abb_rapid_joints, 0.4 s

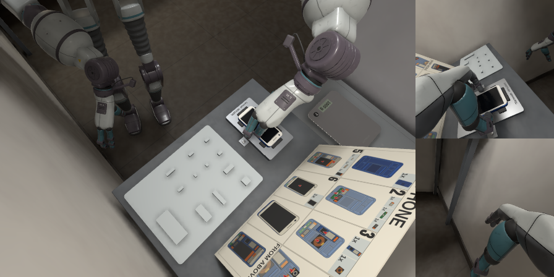R joints -12 12 -29 105 -38 -66 78, 337 -122 573, 1 1 -100, 82 -57 0, 119, tips 21 -14 152, 30 130 154, 6 130 155. L joints 57 60 -63 93 98 -53 -47, 624 304 865, -7 -2 -100, -41 91 1, 39, tips 22 -17 144, 22 -99 146, 9 -54 90. Torso joints 549. Base. Camera 832 25 1482, -33 19 -93, 38 92 5
T_ROB_R: MoveAbsJ [-11.5,12.5,-29.0,104.8,-37.6,-66.3,77.7], vmax, fine, tool0;
T_ROB_R: g_MoveTo 119.0;
T_ROB_R: Set_thumb [21.3,-13.6,151.9];
T_ROB_R: Set_index [29.9,129.6,153.6];
T_ROB_R: Set_middle [5.8,130.3,154.5];
T_ROB_L: MoveAbsJ [57.2,60.1,-63.3,93.2,98.2,-53.0,-47.1], vmax, fine, tool0;
T_ROB_L: g_MoveTo 39.2;
T_ROB_L: Set_thumb [22.3,-17.2,143.9];
T_ROB_L: Set_index [22.1,-99.2,145.9];
T_ROB_L: Set_middle [8.9,-54.5,90.1];
Set_torso [548.6];
Set_base [0.0,0.0,0.0];

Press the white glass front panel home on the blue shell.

T_ROB_R: Set_thumb [21.2,-13.5,151.9];
T_ROB_R: Set_index [30.0,129.5,153.6];
T_ROB_R: Set_middle [5.7,130.2,154.5];
T_ROB_L: MoveAbsJ [57.9,60.8,-62.8,94.4,98.3,-53.9,-46.0], vmax, fine, tool0;
T_ROB_L: g_MoveTo 52.7;
T_ROB_L: Set_thumb [20.5,-8.7,153.1];
T_ROB_L: Set_index [21.2,-109.2,155.4];
T_ROB_L: Set_middle [8.8,-54.5,92.0];
Set_base [0.0,-0.1,0.0];
